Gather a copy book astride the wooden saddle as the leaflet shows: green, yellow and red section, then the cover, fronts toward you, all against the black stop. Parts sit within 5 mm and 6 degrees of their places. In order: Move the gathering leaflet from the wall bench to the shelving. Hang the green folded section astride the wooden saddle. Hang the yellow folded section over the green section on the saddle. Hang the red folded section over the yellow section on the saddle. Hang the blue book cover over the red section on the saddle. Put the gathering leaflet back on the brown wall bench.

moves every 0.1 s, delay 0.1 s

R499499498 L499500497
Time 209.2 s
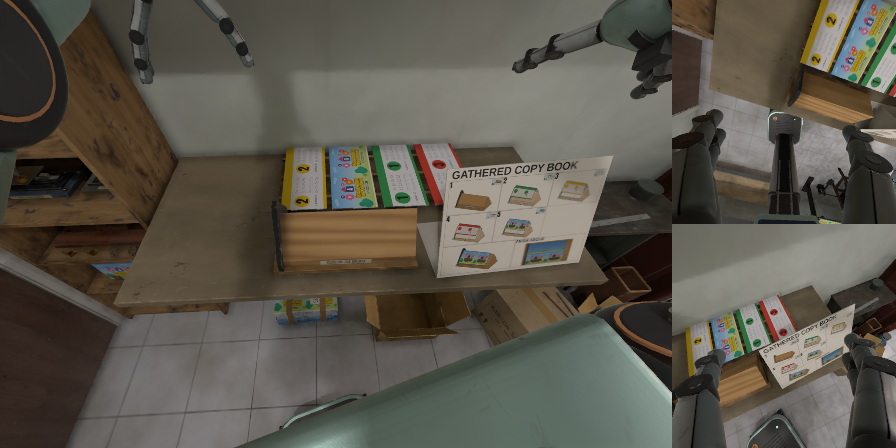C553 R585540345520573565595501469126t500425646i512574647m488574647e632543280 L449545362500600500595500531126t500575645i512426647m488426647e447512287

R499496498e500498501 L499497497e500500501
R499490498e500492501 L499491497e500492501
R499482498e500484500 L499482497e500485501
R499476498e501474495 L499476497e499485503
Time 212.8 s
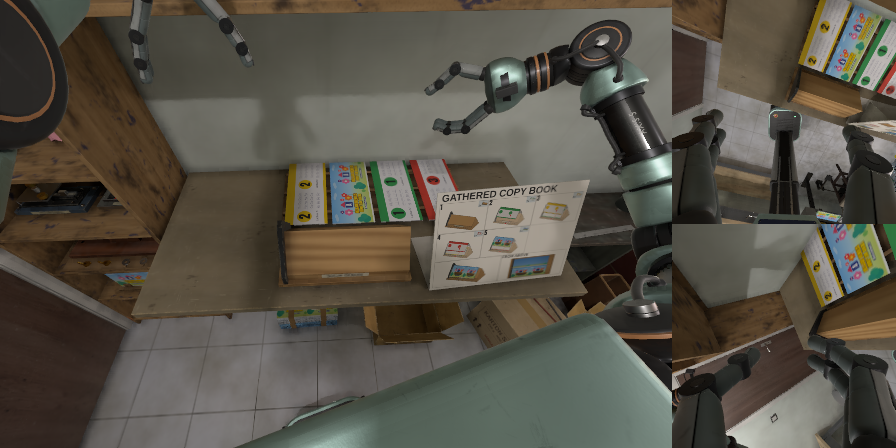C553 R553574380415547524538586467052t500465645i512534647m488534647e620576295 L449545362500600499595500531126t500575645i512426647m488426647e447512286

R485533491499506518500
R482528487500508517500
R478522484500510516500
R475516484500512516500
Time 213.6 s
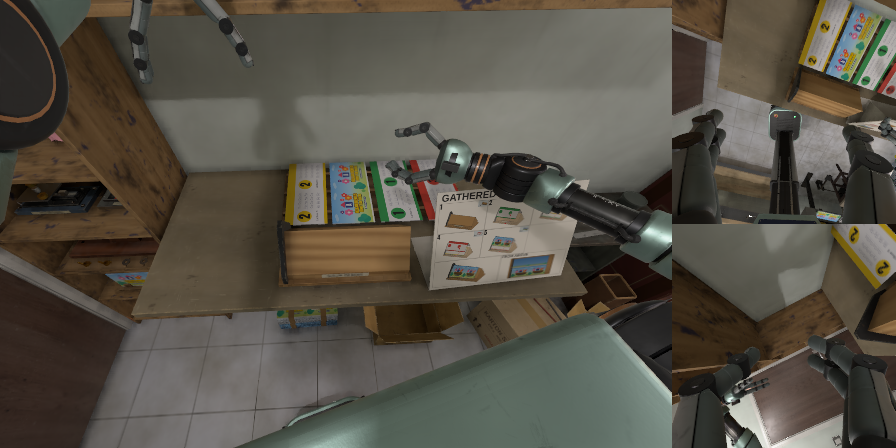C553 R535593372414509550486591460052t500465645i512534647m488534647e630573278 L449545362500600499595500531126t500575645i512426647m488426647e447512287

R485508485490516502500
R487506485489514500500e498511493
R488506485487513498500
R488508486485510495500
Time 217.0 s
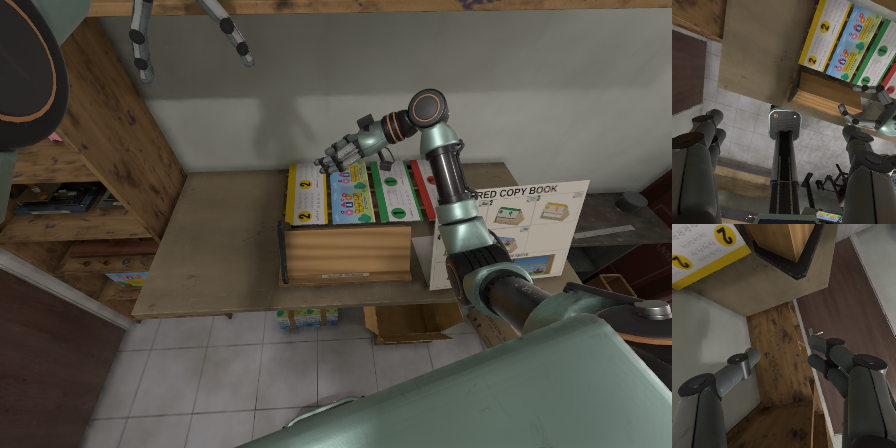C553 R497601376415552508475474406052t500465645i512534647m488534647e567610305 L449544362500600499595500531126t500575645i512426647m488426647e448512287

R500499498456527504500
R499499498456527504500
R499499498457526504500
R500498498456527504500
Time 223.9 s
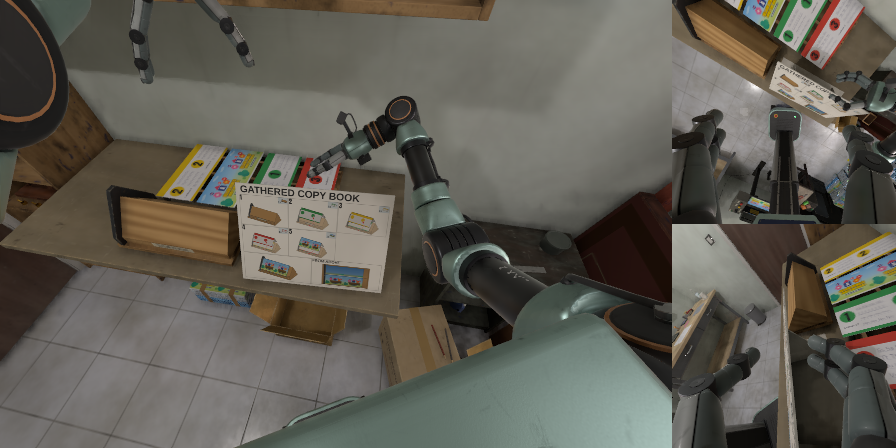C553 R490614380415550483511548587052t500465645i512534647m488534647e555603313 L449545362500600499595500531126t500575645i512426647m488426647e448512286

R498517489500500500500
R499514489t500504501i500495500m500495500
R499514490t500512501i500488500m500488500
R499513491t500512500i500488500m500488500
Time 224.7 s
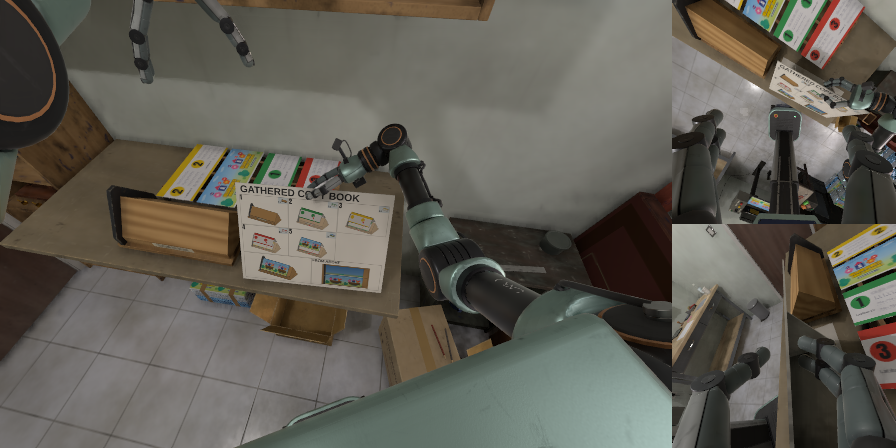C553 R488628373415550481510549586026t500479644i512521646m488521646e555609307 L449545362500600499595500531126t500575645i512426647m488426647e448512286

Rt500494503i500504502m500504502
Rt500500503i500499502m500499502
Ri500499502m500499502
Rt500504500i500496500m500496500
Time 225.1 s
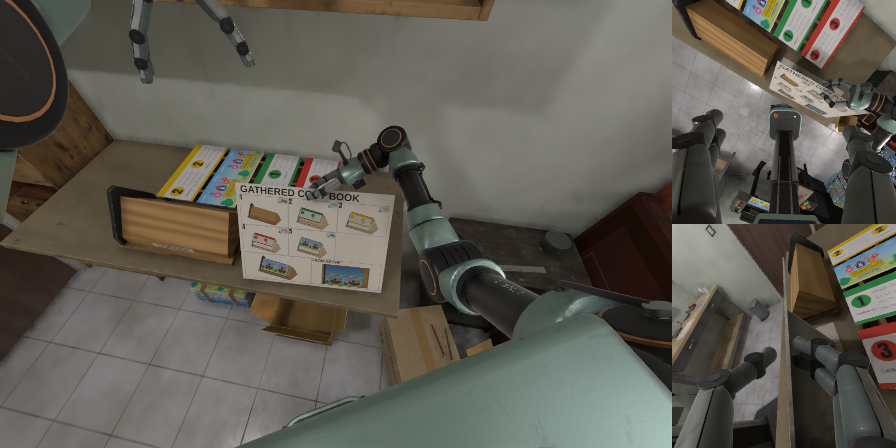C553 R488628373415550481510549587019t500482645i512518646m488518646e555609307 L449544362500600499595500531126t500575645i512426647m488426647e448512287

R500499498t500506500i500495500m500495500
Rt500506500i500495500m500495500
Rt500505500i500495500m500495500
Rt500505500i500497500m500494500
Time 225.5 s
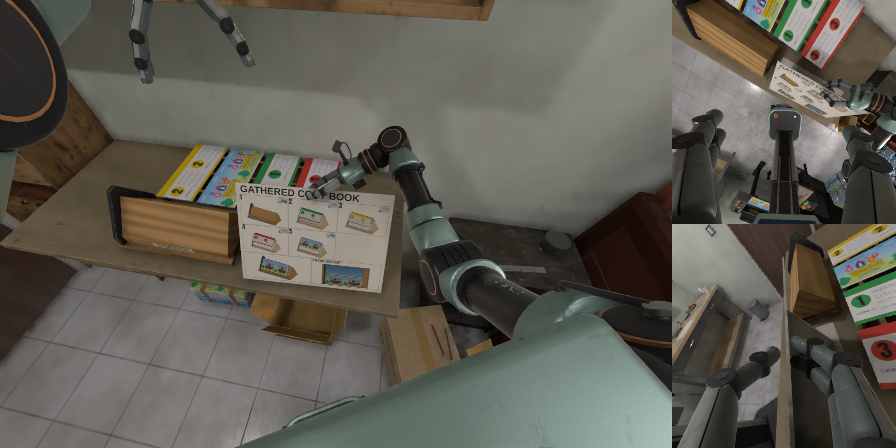C553 R488628373415550481510549586007t500489646i512513647m488513647e555609307 L449544362500600499595500531126t500575645i512426647m488426647e448512286

Rt500505500i500500499m500494500
Rt500503499i500497499m500497499
Rt500514492i500487495m500488494
Rt500525483i500478490m500479488
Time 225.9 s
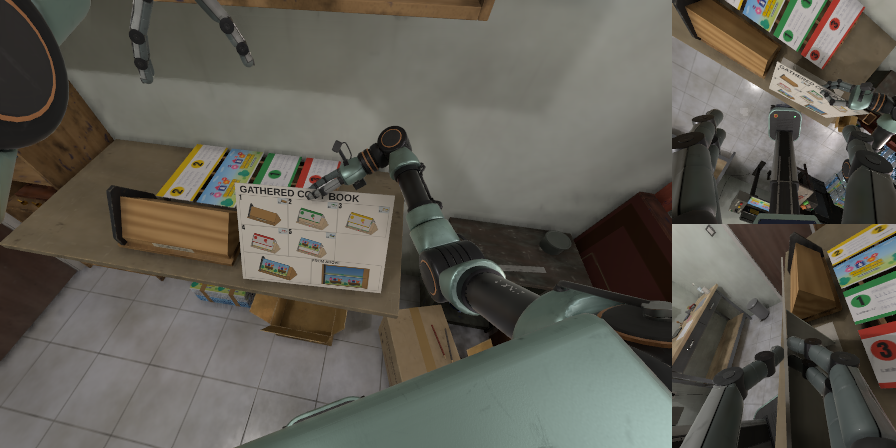C553 R488628373415550481510549586001t500493646i512511646m488510648e555609307 L449545362500600499595500531126t500575645i512426647m488426647e448512286

Rt500529479i500476487m500475485
hold
Rt500529480i500475487m500475486
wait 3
R500497498
hold
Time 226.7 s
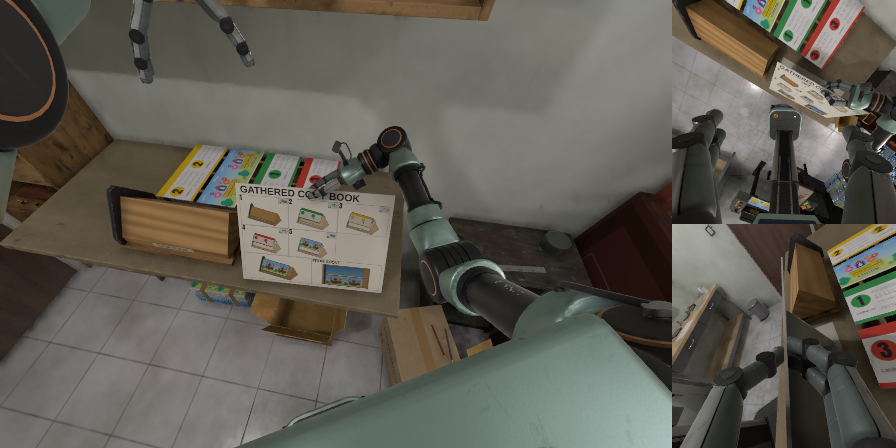C553 R488628373415550481510549587000t500495644i512508646m488508646e555609306 L449544362500600499595500531126t500575645i512426647m488426647e448512286

R500498498
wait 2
R500489498
R500479497
R499470495
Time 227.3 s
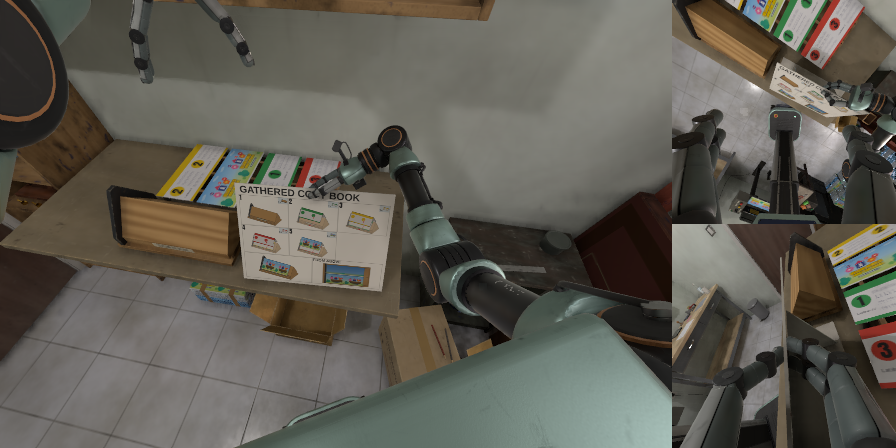C553 R488626373415550481510549587000t500495644i512508646m488509646e555609306 L449544362500600499595500531126t500575645i512426647m488426647e448512286

R500466492
R503465490499503500500i500477488m500473485
R508470490499507500500
R515481496500512500500
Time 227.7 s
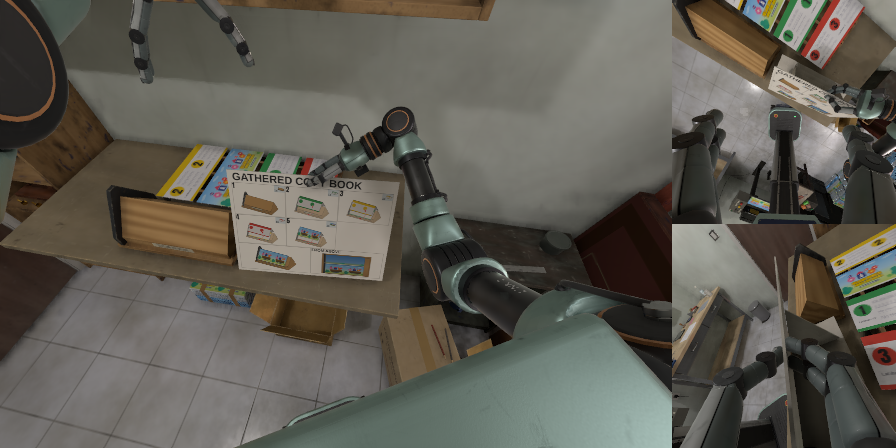C553 R488613371415550483512549586000t500495644i512507646m488510646e557609307 L449545362500600499595500531126t500575645i512426647m488426647e448512286

R519491503500515500500
R521496506499516501500
R521497507499516501500
R520497507500516500500
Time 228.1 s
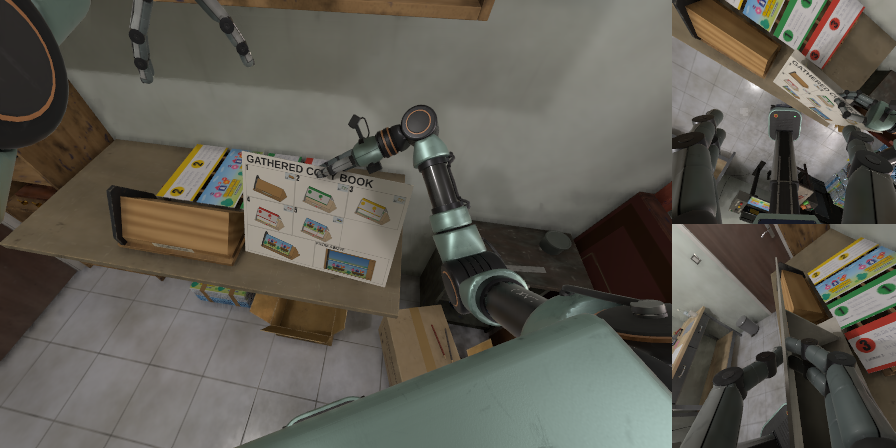C553 R496608372413550501529549582000t500495644i512507646m488510646e567613302 L449544362500600499595500531126t500575645i512426647m488426647e448512286

R520497507500516500500
R520498507500516500500
R520498507500516500500
R520498506500516500500
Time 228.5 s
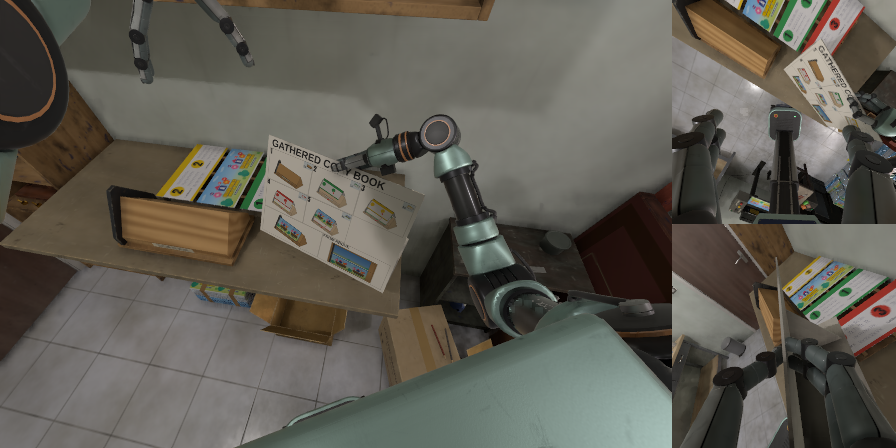C553 R505608376416550522548549572000t500495644i512507646m488510646e578614296 L449545362500600499595500531126t500575645i512426647m488426647e448512286

R519498506500516500500
R520498507500516500500
R519498507500516501500
R520499507500516500500t500528481i500477487
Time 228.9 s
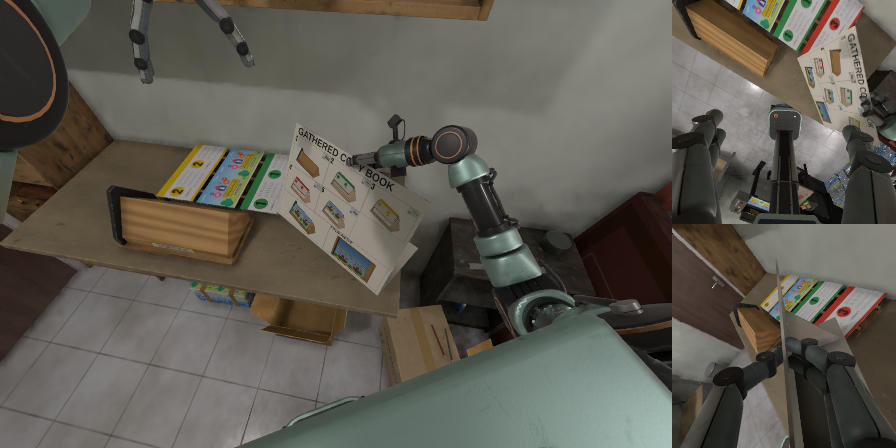C553 R514608381424550541564549559000t500495644i512507646m488509646e588614291 L449544362500600499595500531126t500575645i512426647m488426647e447512287

R519499507500516500500
R519498507500516500500
R519498507500516500500
R520498507500516500500
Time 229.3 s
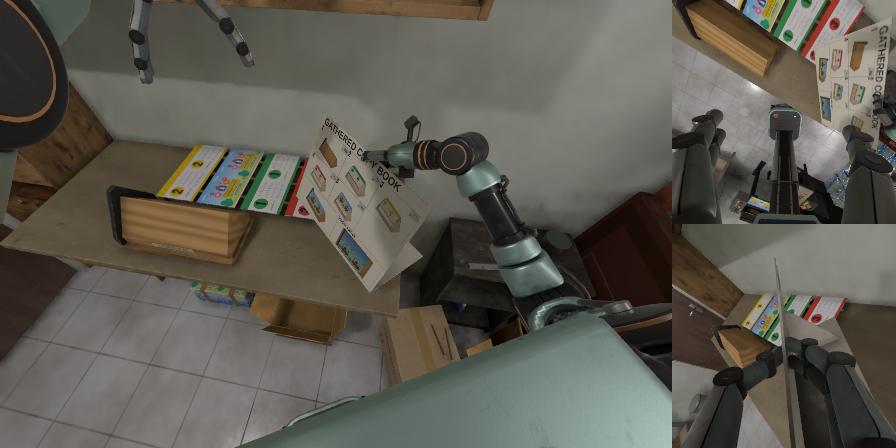C553 R523608385436550558576549542000t500495644i512507646m488509646e594613287 L449545362500600499595500531126t500575645i512426647m488426647e447512287

R520498507500517500500
R519499507500517500500
R519500507501516500500
R519500508501516500500
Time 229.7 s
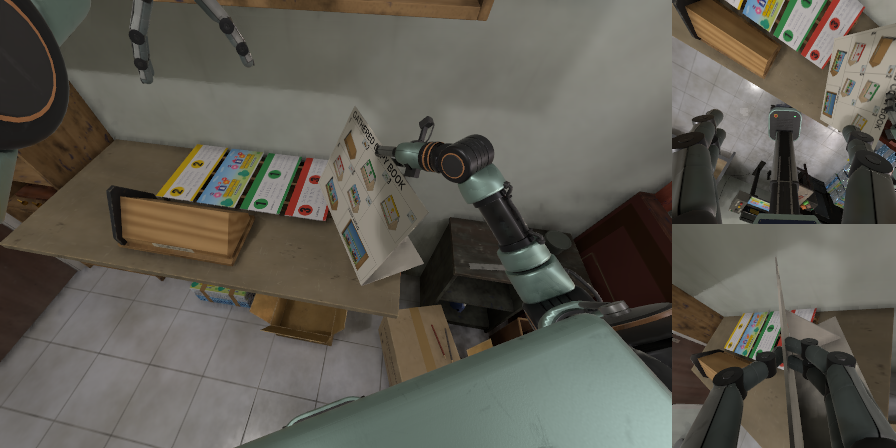C553 R532608389452551572584549522000t500495644i512507646m488509646e597612285 L449545362500600499595500531126t500575645i512426647m488426647e447512287

R519500508500516500500
R519501507500517500500
R519502507500517500500
R518504507500516500500
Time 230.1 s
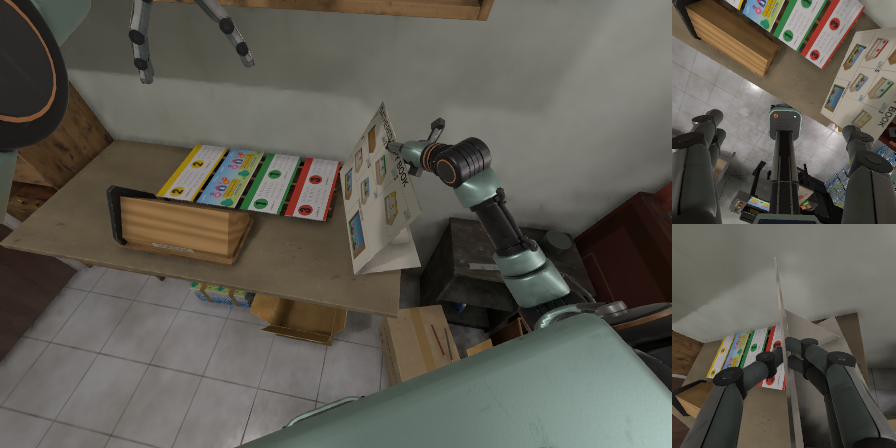C553 R542609394471550581587549501000t500495644i512507646m488509646e595614284 L449545362500600499595500531126t500575645i512426647m488426647e447512287

R515507506500513500500
R508510503500508500500
R503512500
R500508498
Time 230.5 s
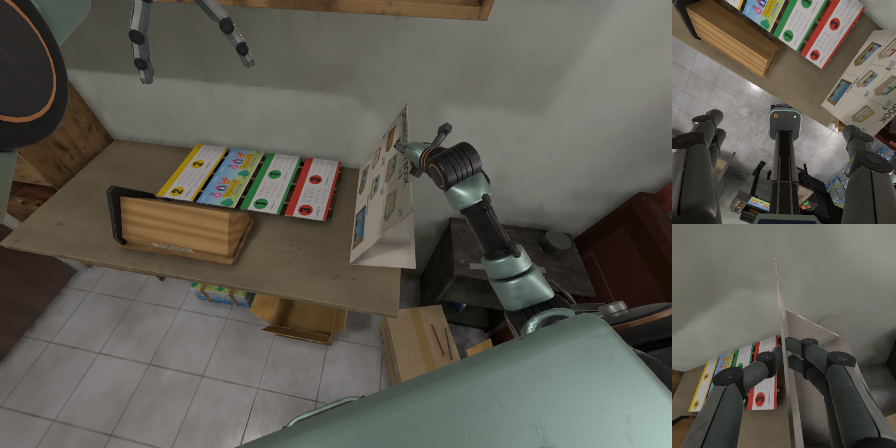C553 R548613397486551585586549485000t500495644i512507646m488509646e590617283 L449545362500600499595500531126t500575645i512426647m488426647e447512287

hold
hold
hold
R499506498
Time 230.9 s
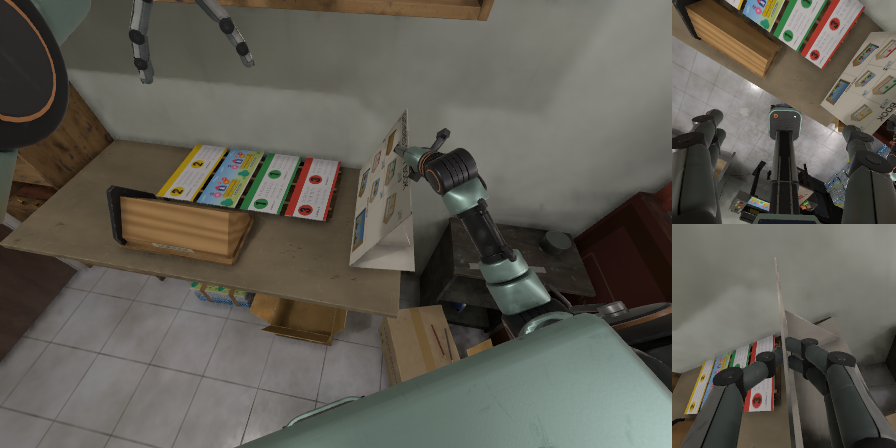C553 R549616397487551585586549484000t500495644i512507646m488509646e589618282 L449545362500600499595500531126t500575645i512426647m488426647e447512287

R500514498
R501516498501501501500
R501513498
R503510497
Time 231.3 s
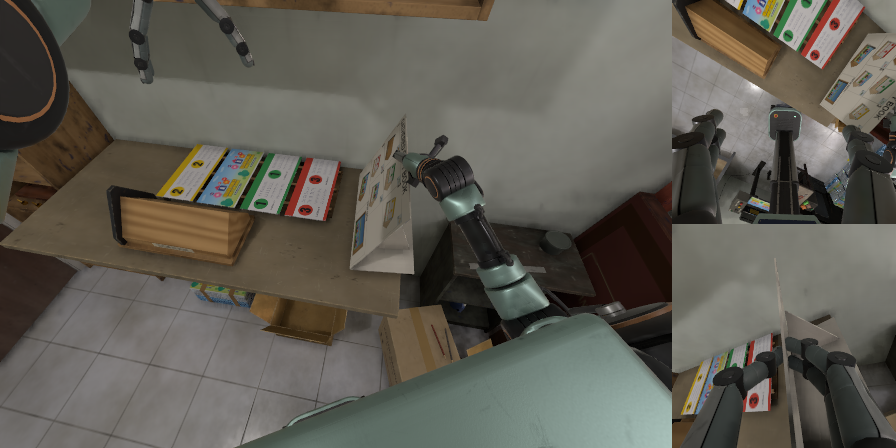C553 R549621397487550586586549484000t500495644i512507646m488509646e589619279 L449545362500600499595500531126t500575645i512426647m488426647e447512287

R506506497
R507505497
R507504496
R506503496
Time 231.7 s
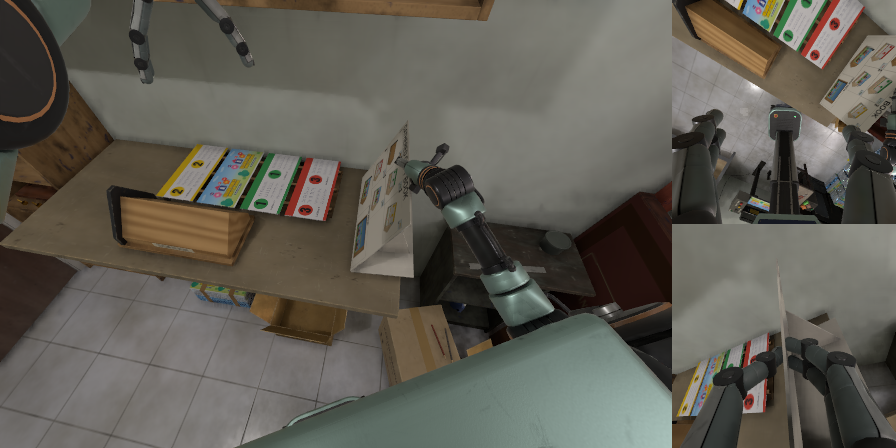C553 R551625397487550586585550484000t500495644i512507646m488509646e591619277 L449545362500600499595500531126t500575645i512426647m488426647e447512287

R506502497500499500500
R506503497
R506503497t500527482i500476486m500473485
hold
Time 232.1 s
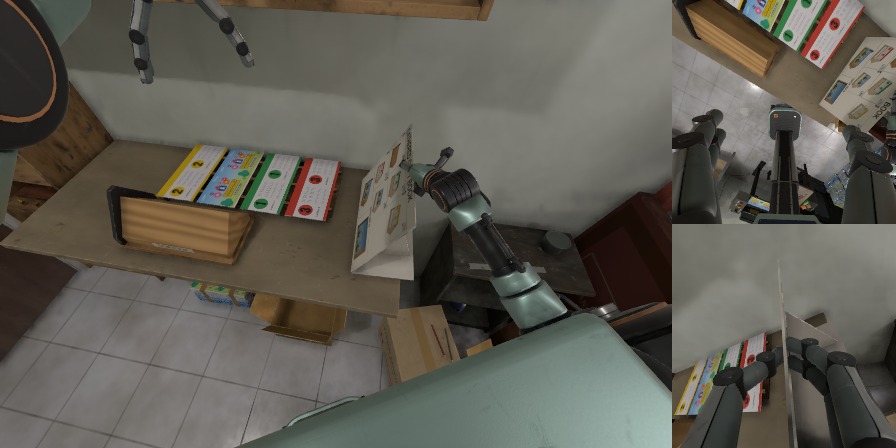C553 R554627396487550586585550484000t500495644i512508646m488509646e595617276 L449545362500600499595500531126t500575645i512426647m488426647e447512287

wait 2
Rt500521487i500481490m500480489
Rt500508496i500493497m500493497
R500499499t500499500i500501500m500501500
Rt500498500i500502500m500502500
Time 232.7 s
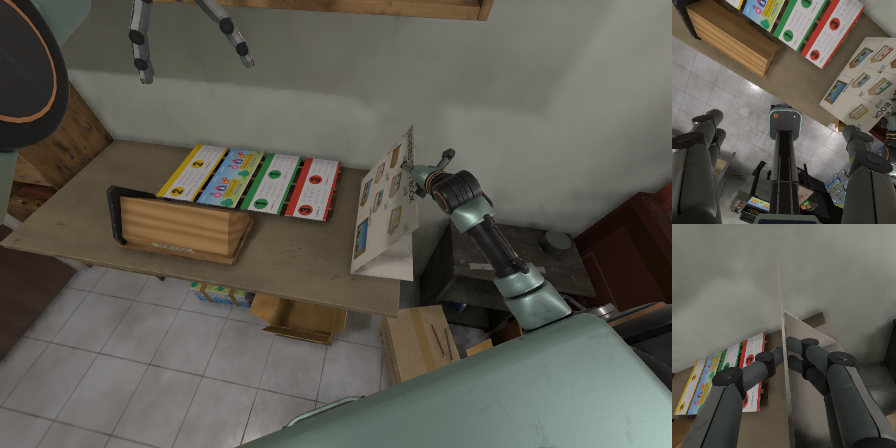C553 R555628396486550585585550484000t500494645i512508646m488509646e596617276 L449545362500600499595500531126t500575645i512426647m488426647e447512287

Rt500497500i500503500m500503500
Rt500497500i500503500m500503500
Rt500487500i500513500m500512500
Rt500479500i500523499m500523499
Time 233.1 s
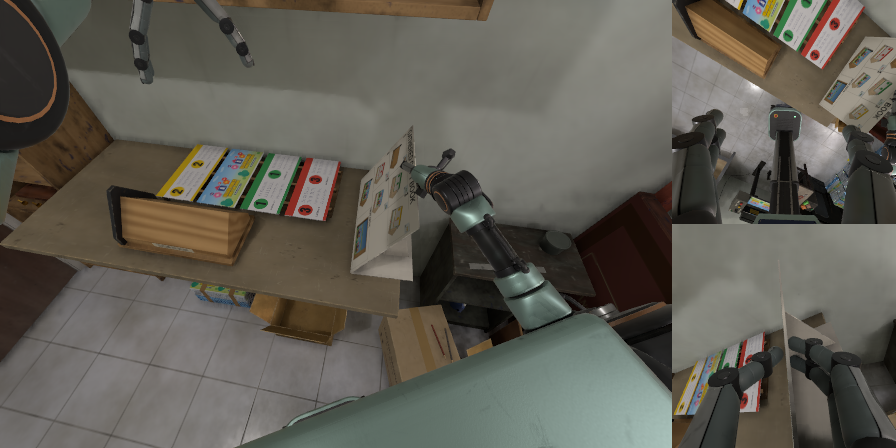C553 R555628396486550585585550484006t500490645i512513646m488514647e596617276 L449545362500600499595500531126t500575645i512426647m488426647e447512287

R499499498t500477500i500525499m500524499
Ri500513500m500513500
Rt500492500m500504500
Ri500499501m500499501
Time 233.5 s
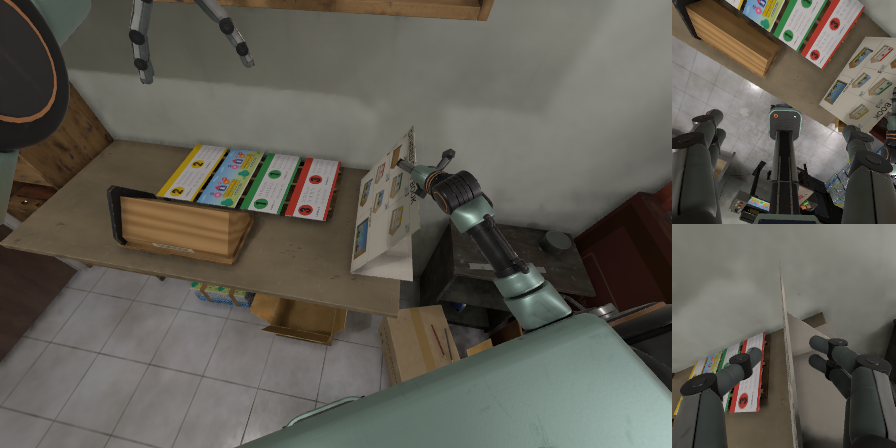C553 R555628396486550586585550484053t500466645i512536646m488536646e596617275 L449545362500600499595500531126t500575645i512426647m488426647e447512287

R500497498
R503491496m500499500
R507483493
R510478491
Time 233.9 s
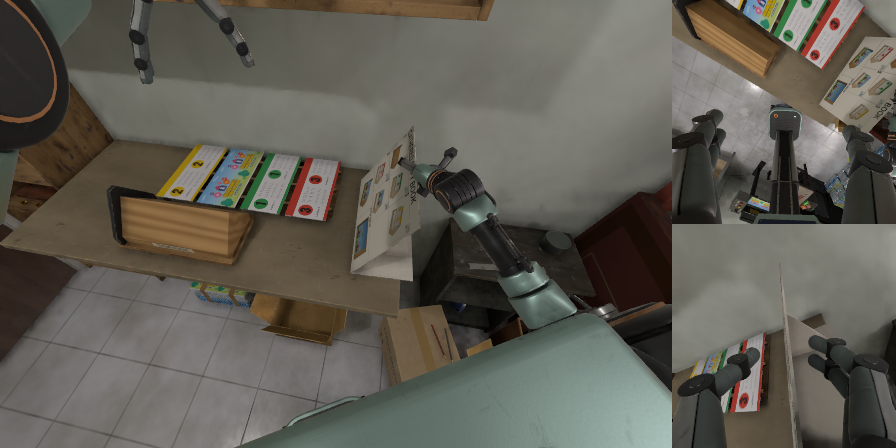C553 R556626395487550585585550484053t500464645i512535647m488535647e598616276 L449545362500600499595500531126t500575645i512426647m488426647e448512287

R512475491
R515472491
R518469492500501499500
R523471501498504496500
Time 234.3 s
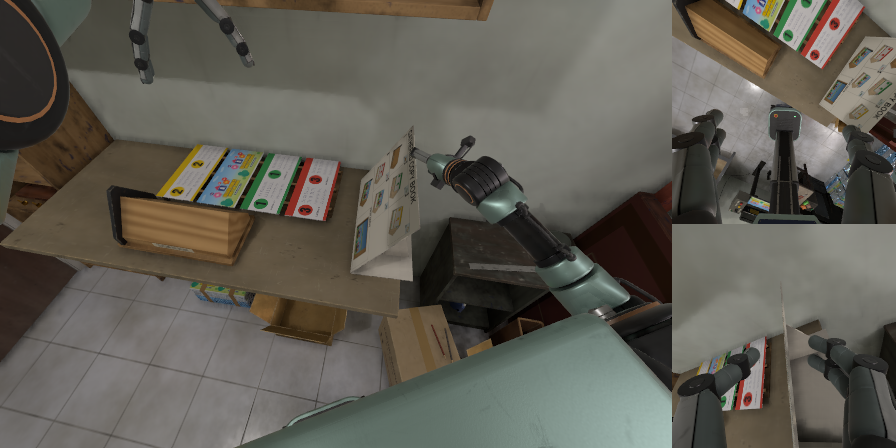C553 R562615392487550586585550484053t500464645i512535647m488534646e611604277 L449545362500600499595500531126t500575645i512426647m488426647e447512287

R528478512496508494500
R529487520494510493500
R526495523491510492500
R517500520487508492500
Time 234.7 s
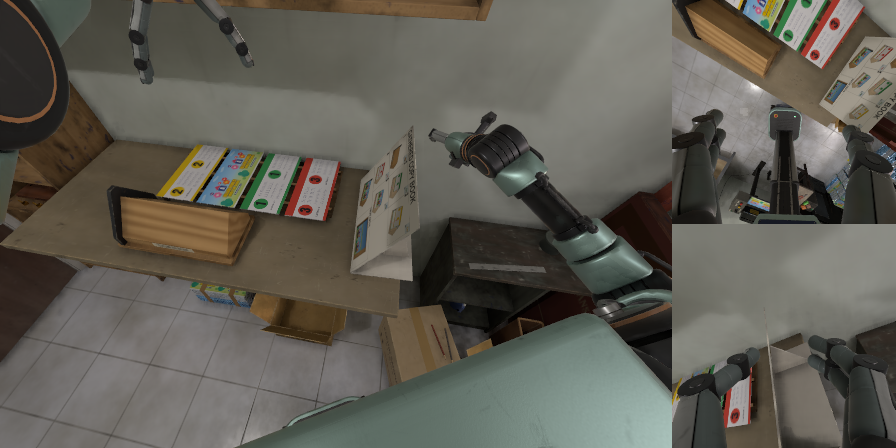C553 R575607398501557582587540471053t500464645i512535647m488534646e615596284 L449545362500600500595500531126t500575645i512426647m488426647e447512287

R505503515484504494500
R492502509482499496500
R483499506483496498500
R481497502487495499500
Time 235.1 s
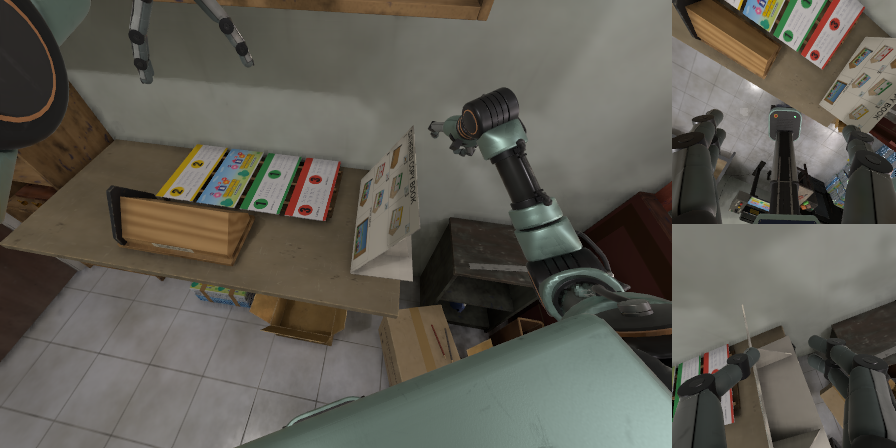C553 R576609404508575566588525460053t500464645i512535647m488534646e598603298 L449545362500600499595500531126t500575645i512426647m488426647e447512286

R483497500490495499500
R490497499
hold
R500499498500500500500
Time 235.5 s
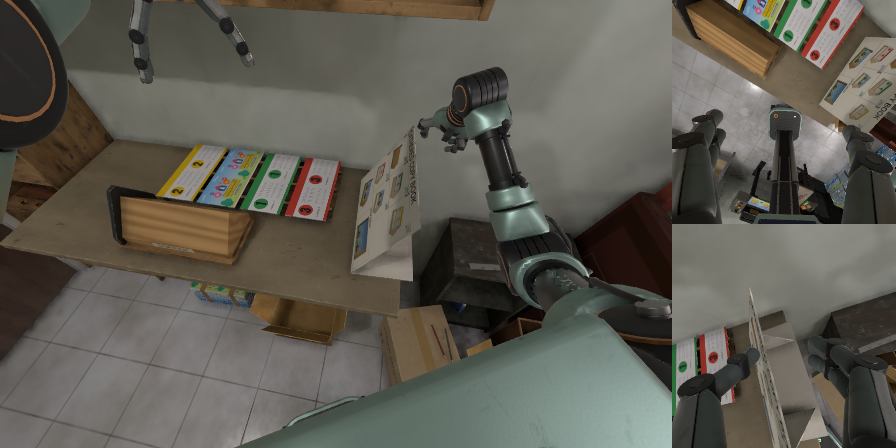C553 R570609405506582557591519463053t500464645i512535647m488534646e587602306 L449545362500600499595500531126t500575645i512426647m488426647e448512286

hold
hold
B503504501
B508512502
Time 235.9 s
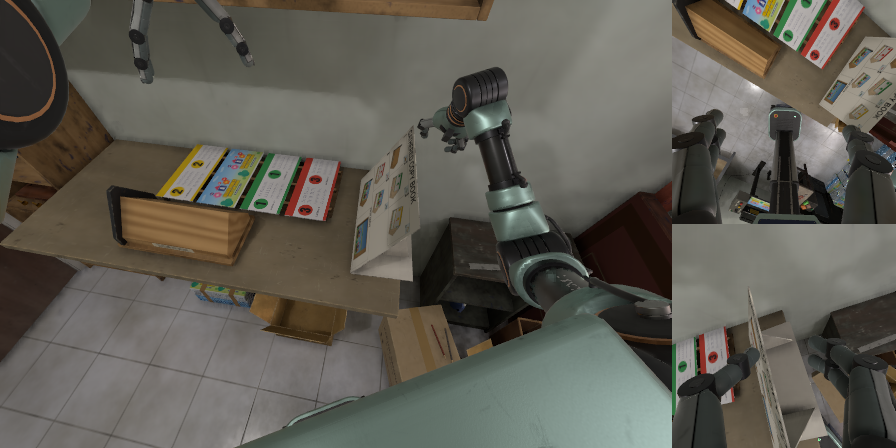C553 R570609405506582557591519463053t500464645i512535647m488534646e587602306 L449544362500600499595500531126t500575645i512426647m488426647e447512287

B514521504
B519529506
B524535508
B528541509
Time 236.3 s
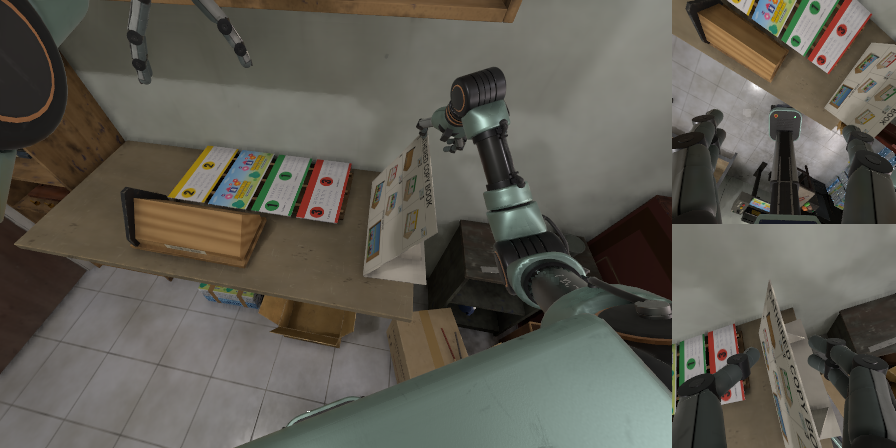C553 R569609405505582557591520463053t500464645i512535647m488534646e587602306 L448544362500600499595501531126t500575645i512426647m488426647e448512287

B532547509
B535552510
B536554511
B537556512
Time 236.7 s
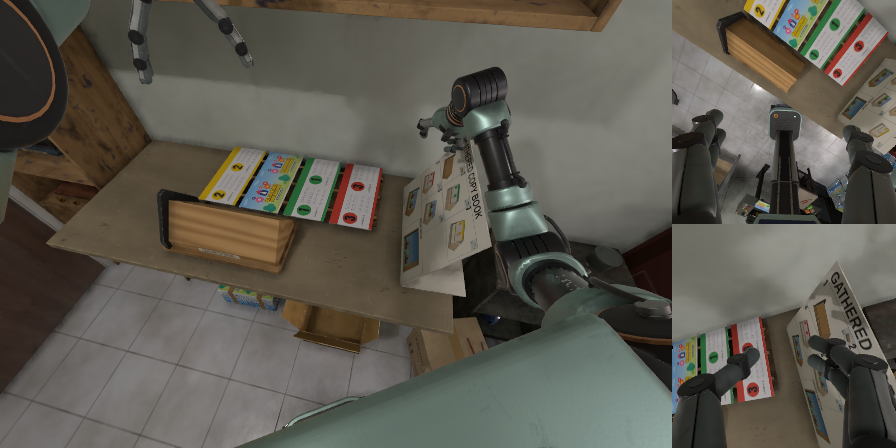C553 R570609405506582557591519463053t500464645i512535647m488534646e590602305 L449545362500600499595500531126t500575645i512426647m488426647e450512286

B537556512
B537555512
B536554511
B534550510
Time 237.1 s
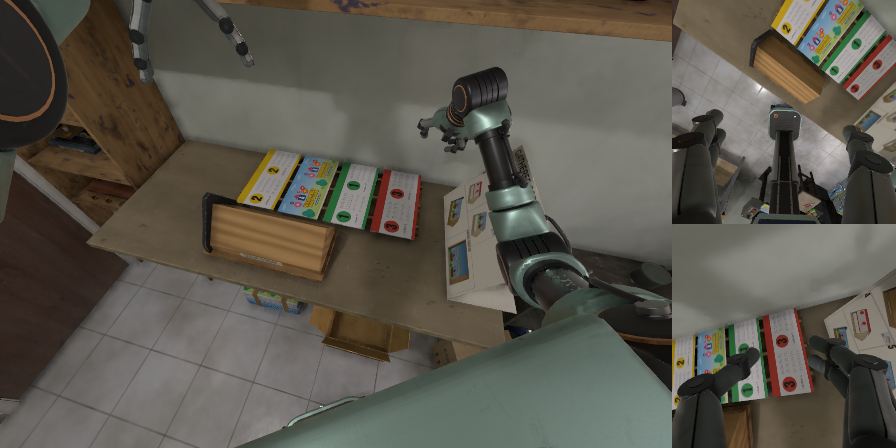C553 R571609405506582557591519463053t500464645i512535647m488534646e591602305 L449544362500600499595500531126t500575645i512426647m488426647e451512286

B531545510
B526539508
B521532507
B517525505
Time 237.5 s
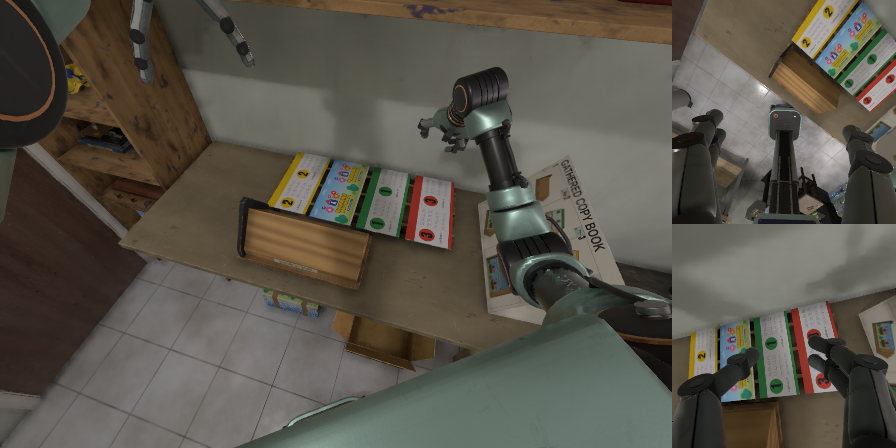C553 R571609404506582557591519463053t500464645i512535647m488534646e591602305 L450545362500600499595500531126t500575645i512426647m488426647e451512285

B511516504
B506508502
hold
hold
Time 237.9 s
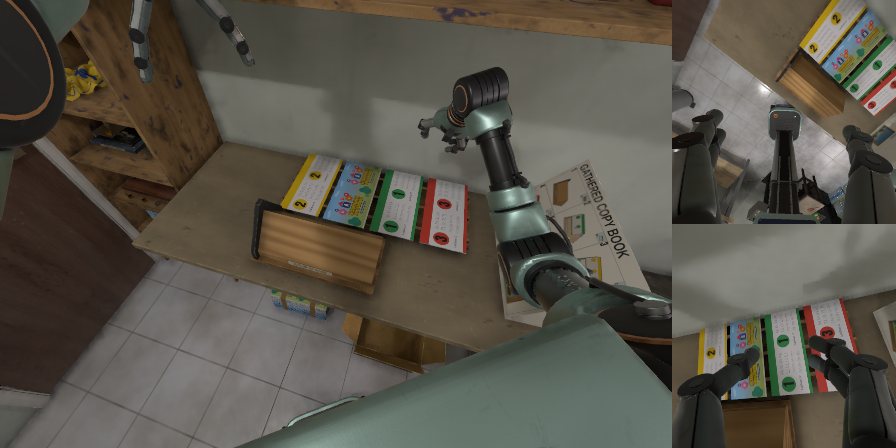C553 R571608405506582557591519463053t500464645i512535647m488534646e589602306 L450544362500600499595500531126t500575645i512426647m488426647e449512286

hold
hold
hold
hold
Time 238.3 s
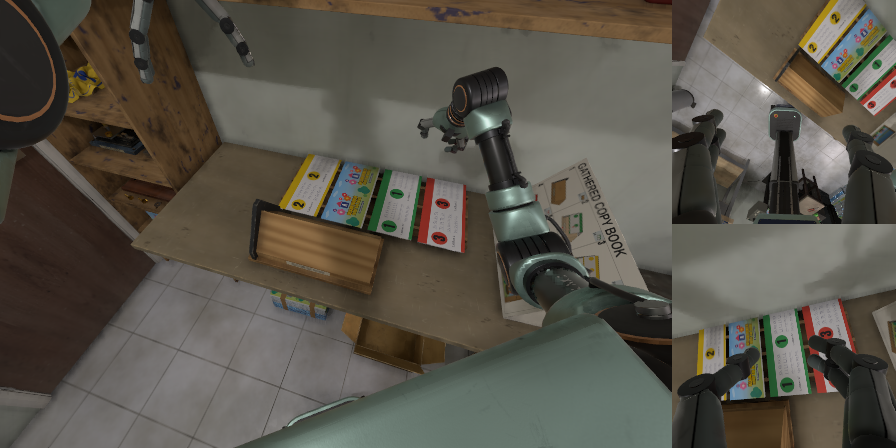C553 R570609405506582557591519463053t500464645i512535647m488534646e586602306 L449544362500600499595500531126t500575645i512426647m488426647e447512287

hold
hold
hold
R500499498
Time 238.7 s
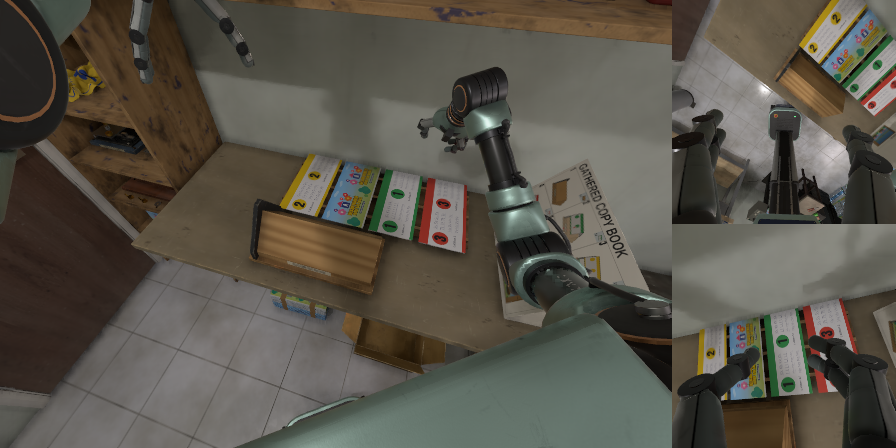C553 R570609405506582557591519463053t500464645i512535647m488534646e587602306 L449545362500600499595500531126t500575645i512426647m488426647e448512286

R499503499
R498510499500501499500
R498521500
R499531501500502499500
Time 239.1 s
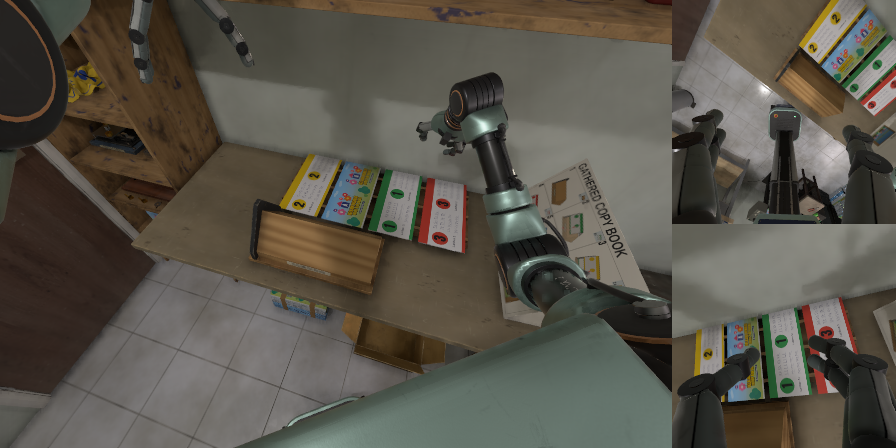C553 R570612405507582557591519462053t500464645i512535647m488534646e586603306 L449544362500600499595500531126t500575645i512426647m488426647e447512287

R500540502500503498500
R499547502500503497500
R498551502500503497500 L499500496
R498552502500503498500
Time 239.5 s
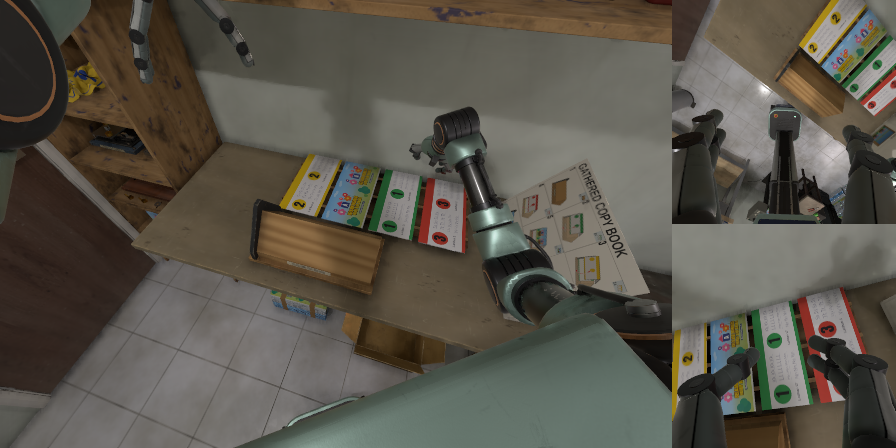C553 R570631407511582556590516458053t500464645i512535647m488534646e582609301 L449544362500600499595500531126t500575645i512426647m488426647e447512287

R499552502500503498500
R499551502500503497500
R499549501
R499546501500502498500
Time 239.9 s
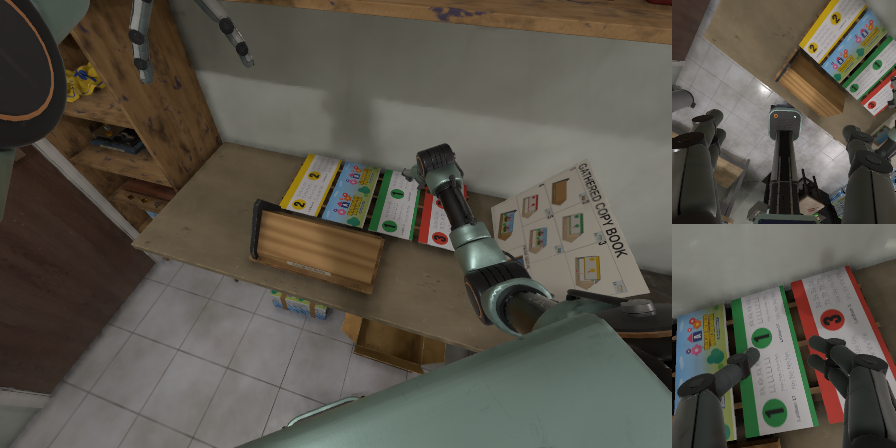C553 R570655408517582554588512454053t500464645i512535647m488534646e575614298 L449545362500600499595500531126t500575645i512426647m488426647e448512286

R499540501
R499529501501501499500
R499520499
R499510499
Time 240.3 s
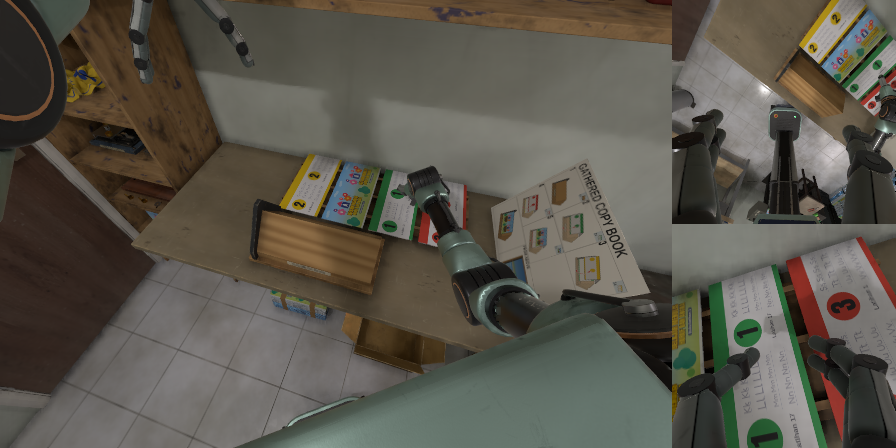C553 R570671409519582554587511453053t500464645i512535647m488534646e570615298 L449545362500600499595500531126t500575645i512426647m488426647e448512286

R499503499
hold
hold
hold
R499507499500501499500
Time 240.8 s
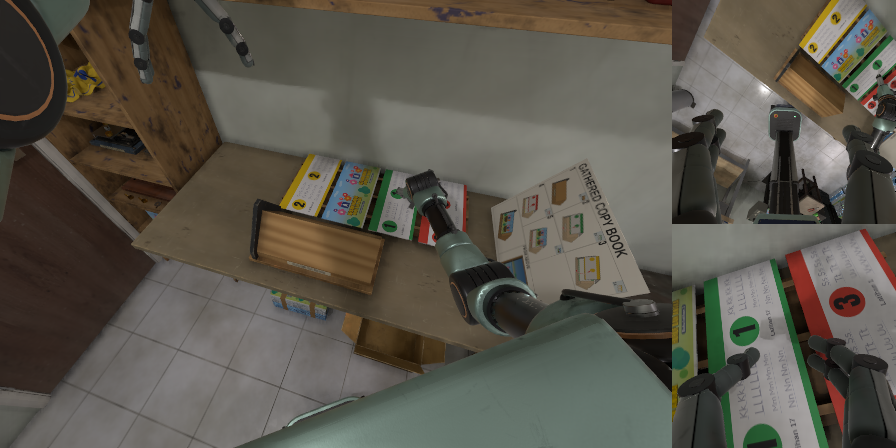C553 R570673409519582554587511453053t500464645i512535647m488534646e569615299 L449544362500600499595500531126t500575645i512426647m488426647e448512286

R498516499
R497517499500500501500
R498512499500500502500
R497508499501500504500
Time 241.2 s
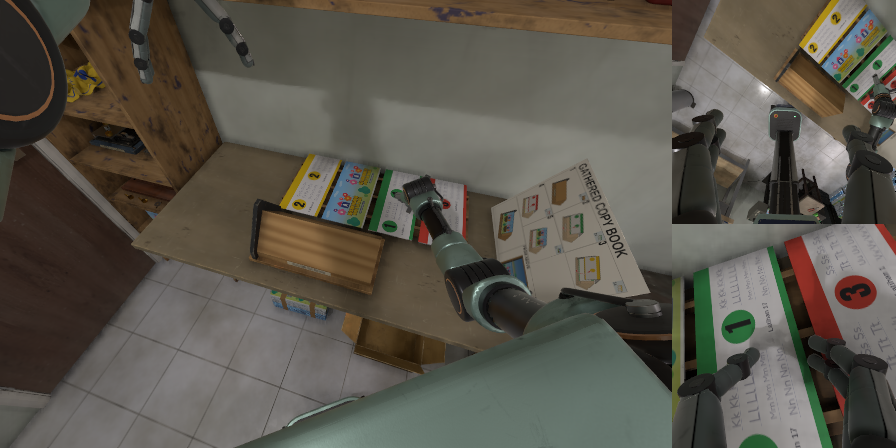C553 R570680410519582554587511452053t500464645i512535647m488534646e567614300 L449545362500600499595500531126t500575645i512426647m488426647e448512286

R495505500502500506500
R495503500503500507500
R495501500503500509500
R497499499503500511500
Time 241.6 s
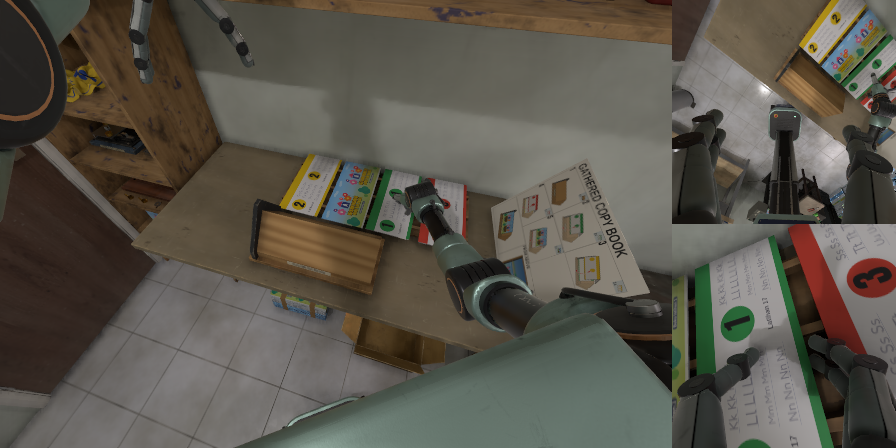C553 R568682410512582556586520453053t500464645i512535647m488535646e567614300 L449545362500600499595500531126t500575645i512426647m488426647e448512286

R498499498504500513500
R500496498505500516500
R501493497505500518500
R503490497506500518500m500500501
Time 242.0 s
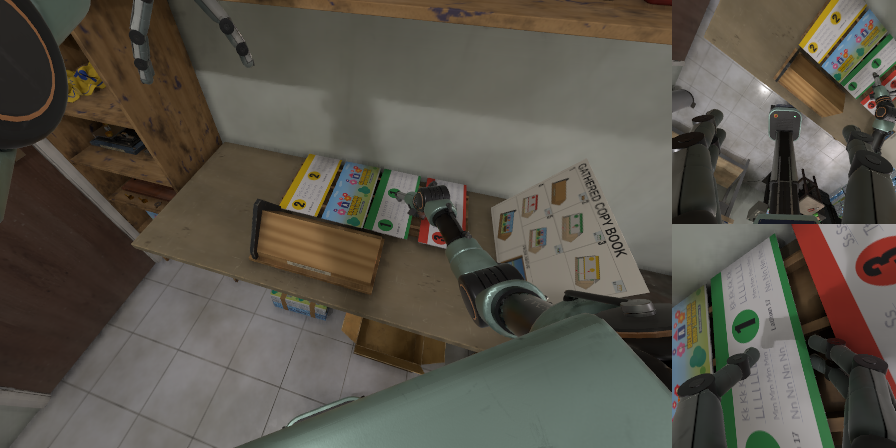C553 R567681411496579561579540454053t500464645i512535647m488534646e573615298 L449545362500600499595500531126t500575645i512426647m488426647e448512287

R503487498506499518500
R503486497505499517500
R502486497505500516500
R501489498505500515500
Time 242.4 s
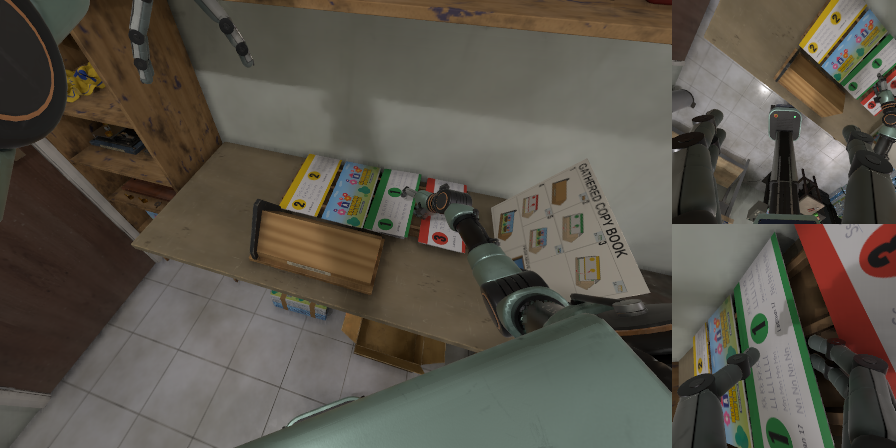C553 R568676410476570567566562458053t500464645i512535647m488535647e582615294 L449545362500600499595500531126t500575645i512426647m488426647e447512286

R499490499505500514500
R498485499505500514500
R497481499504500513500
R497479499503500511500
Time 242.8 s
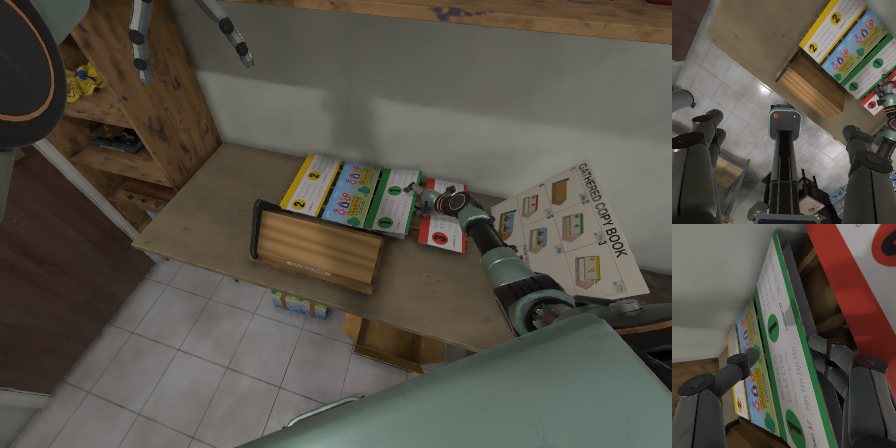C553 R568671410463559572551578463053t500464645i512535647m488535647e587614292 L449545362500600499595500531126t500575645i512426647m488426647e447512286

R495480499503500510500t500504501i500496500m500495500
R494481499503500509500t500511501i500488500m500487500
R493483500502500507500t500512500i500488500
R491486501502499504500t500513500i500488500m500487500
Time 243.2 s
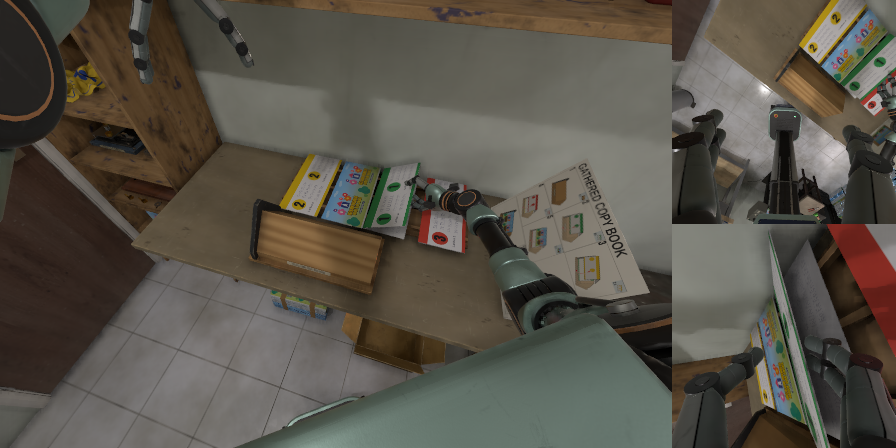C553 R566663411455550574540585466039t500471646i512528647m488527647e590613290 L449545362500600499595500531126t500575645i512426647m488426647e447512287

R490489501502499503500t500513500i500488500m500486500
R490498500t500504500i500497500m500497499
R492505500t500510497i500491498m500491497
R493508499501499498500t500504500i500496500m500495500
